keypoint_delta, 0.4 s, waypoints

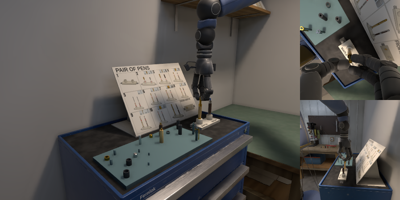R 220 194 793, 0 100 0, -11 0 99, 0, tips 0 -12 158, 15 11 160, -15 7 158. Base. Camera 312, -1 23 97, 100 2 0

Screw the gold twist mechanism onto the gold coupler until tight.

R498500494490500502513500498t500505497i500493496m500498500 B500500500
